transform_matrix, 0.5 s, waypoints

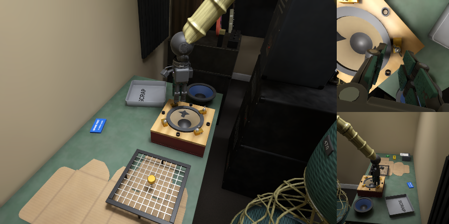R 703 -168 153, -1 0 -100, 52 -86 0, 33. Camera 487 486 644, 28 -70 -65, -92 -39 2
matrix: 0.857 0.516 -0.005 0.703 0.516 -0.857 -0.003 -0.168 -0.006 0.000 -1.000 0.153; gripper: 0.033

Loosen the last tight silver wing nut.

matrix: 0.808 -0.589 -0.004 0.634 -0.589 -0.808 -0.008 -0.171 0.001 0.008 -1.000 0.150
